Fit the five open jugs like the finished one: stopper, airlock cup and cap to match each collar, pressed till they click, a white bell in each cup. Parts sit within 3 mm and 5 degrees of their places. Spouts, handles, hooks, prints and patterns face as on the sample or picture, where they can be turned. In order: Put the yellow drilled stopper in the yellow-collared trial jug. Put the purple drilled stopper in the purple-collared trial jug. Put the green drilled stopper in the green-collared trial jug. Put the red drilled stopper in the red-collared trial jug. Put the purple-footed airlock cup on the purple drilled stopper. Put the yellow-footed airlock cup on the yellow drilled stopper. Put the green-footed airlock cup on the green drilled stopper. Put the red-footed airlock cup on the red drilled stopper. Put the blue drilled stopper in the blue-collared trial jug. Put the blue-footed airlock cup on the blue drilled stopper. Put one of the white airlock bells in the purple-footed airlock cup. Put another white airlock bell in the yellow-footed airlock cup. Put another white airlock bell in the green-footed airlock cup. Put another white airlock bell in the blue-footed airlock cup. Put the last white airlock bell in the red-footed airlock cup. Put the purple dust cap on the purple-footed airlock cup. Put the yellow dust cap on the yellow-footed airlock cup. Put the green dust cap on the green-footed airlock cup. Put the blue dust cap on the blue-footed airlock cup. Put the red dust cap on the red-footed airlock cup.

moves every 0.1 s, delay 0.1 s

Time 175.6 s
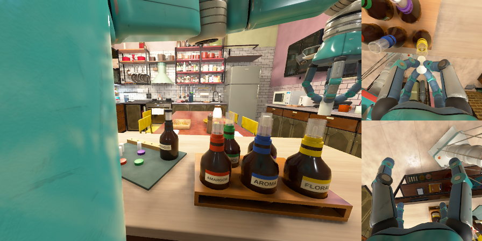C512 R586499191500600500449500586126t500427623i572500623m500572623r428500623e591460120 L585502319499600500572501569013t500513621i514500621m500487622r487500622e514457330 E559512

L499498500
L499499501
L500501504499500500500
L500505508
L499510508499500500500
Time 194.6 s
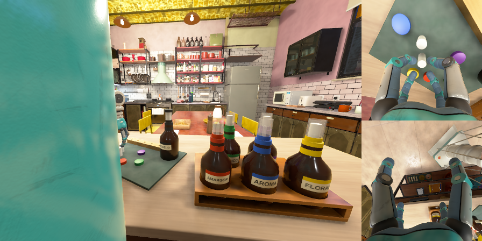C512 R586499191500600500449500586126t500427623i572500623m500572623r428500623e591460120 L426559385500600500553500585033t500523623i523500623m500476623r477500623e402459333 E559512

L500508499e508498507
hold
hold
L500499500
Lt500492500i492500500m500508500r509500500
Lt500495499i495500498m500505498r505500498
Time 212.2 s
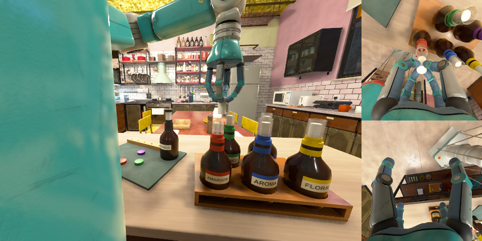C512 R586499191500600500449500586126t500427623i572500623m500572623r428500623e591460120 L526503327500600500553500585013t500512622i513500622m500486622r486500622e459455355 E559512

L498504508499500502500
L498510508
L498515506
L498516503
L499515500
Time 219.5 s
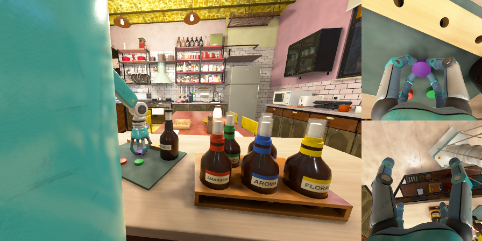C512 R586499191500600500449500586126t500427623i572500623m500572623r428500623e591460120 L451570389500600500580500560030t500521621i522500621m500478622r478500621e421464349 E559512

L500491500
L500484500
L500474500
L500464500
L500454500
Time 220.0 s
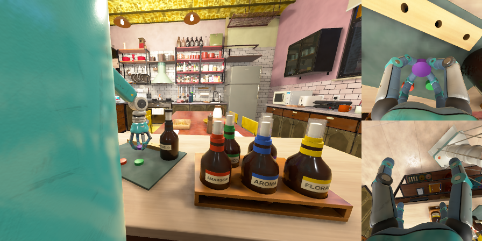C512 R586499191500600500449500586126t500427623i572500623m500572623r428500623e591460120 L451561389500600500580500560030t500521621i522500621m500478622r478500621e418461347 E559512

L500446499
L500443500e480491481
L500443500e482495483
L500443500e486496486
L500443500e490496489
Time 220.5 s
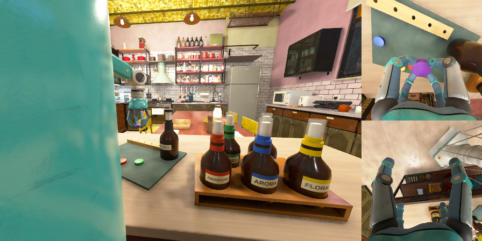C512 R586499191500600500449500586126t500427623i572500623m500572623r428500623e591460120 L451532389500600500580500560030t500521621i522500621m500478622r478500621e408456337 E559512

L504444499
L509446497
L521452492
L534462488
L545477484
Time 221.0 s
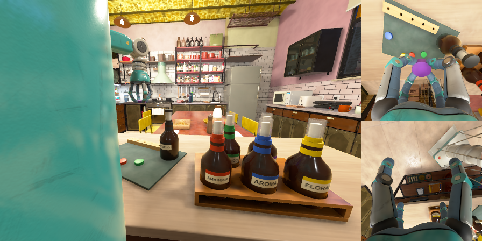C512 R586499191501600500449500586126t500427623i572500623m500572623r428500623e591460120 L457505387500600500580500560030t500521621i522500621m500478622r478500621e406454335 E559512

L551490482
L553498481
L553501481500500499500
L553502480
L552502480
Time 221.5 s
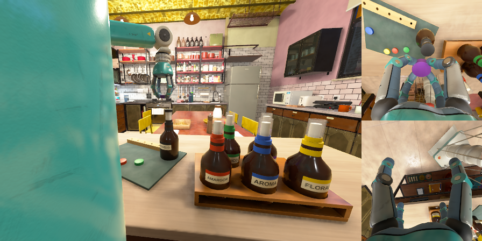C512 R586499191500600500449500586126t500427623i572500623m500572623r428500623e591460120 L484501377500600500580500560030t500521621i522500621m500478622r478500621e418455344 E559512

L552503480
L552502481e542503517
L553502481e544501514
L553502480
L552502480
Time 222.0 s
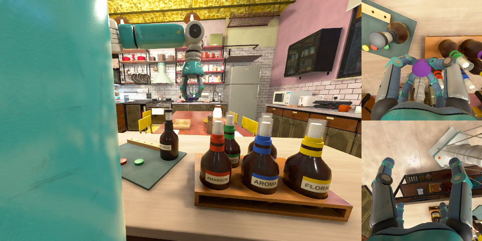C512 R586499191501600500449500586126t500427623i572500623m500572623r428500623e591460120 L513503366500600500580500560030t500521621i522500621m500478622r478500621e440457354 E559512

L552501481
L552502481
L551502481
L552501480
L552502480
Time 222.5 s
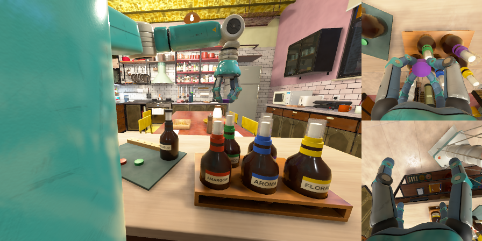C512 R586499191501600500449500586126t500427623i572500623m500572623r428500623e591460120 L541505356500600500580500560030t500521621i522500621m500478622r478500621e467460356 E559512

L552502480
L550503481
L544504484
L535505487
L522507491
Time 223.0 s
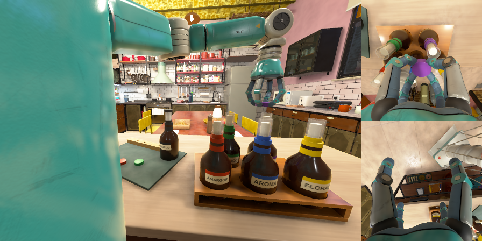C512 R586499191500600500449500586126t500427623i572500623m500572623r428500623e591460120 L568507346500600500580500560030t500521621i522500621m500478622r478500621e494462348 E559512

L511508495
L503505498
L500501500
L499499500
hold
hold
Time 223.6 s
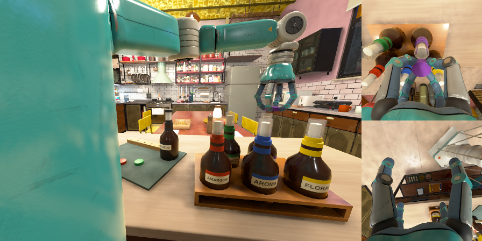C512 R586499191500600500449500586126t500427623i572500623m500572623r428500623e591461120 L573510344500600500580500560030t500521621i522500621m500478622r478500621e501464344 E559512

L500499504
L500500508
L501502511
L502502513
L501502510
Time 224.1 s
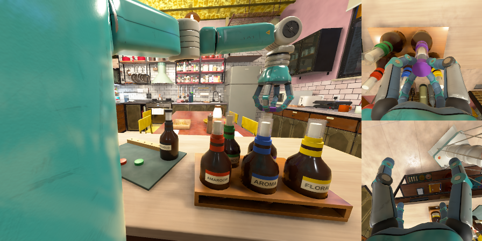C512 R586499191500600500449500586126t500427623i572500623m500572623r428500623e591460120 L573511348500600500580500560030t500521621i522500621m500478622r478500621e501465344 E559512

L500502505
L500502501
L499502500
L499503500
L499504500
